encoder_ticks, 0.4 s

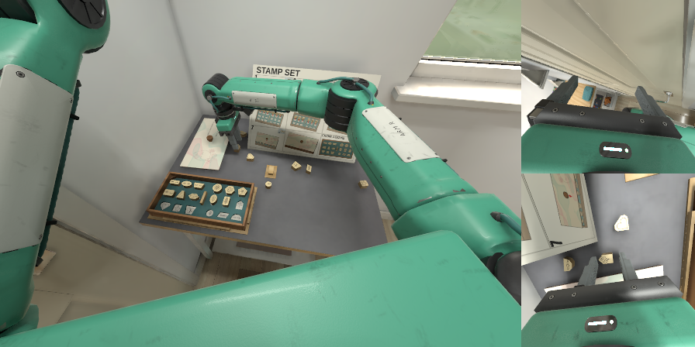R joints 87 10 -95 67 -92 95 -10, 672 -42 50, -8 -17 -98, -92 39 1, 41. L joints 118 -16 3 79 -141 -113 -74, 238 296 767, -38 76 -52, 68 -15 -72, 110. Torso joints 539. Base. Head -12 52. Camera 129 -16 543, 60 -13 -79, -21 -98 0
3039,2166,966,2811,999,3124,1932,41,3391,1867,2087,2951,449,764,1211,110,539,0,0,2048,1908,2640

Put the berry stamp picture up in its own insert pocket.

3035,2155,962,2781,997,3123,1948,41,3392,1867,2087,2952,448,765,1210,110,540,0,0,2048,1908,2640
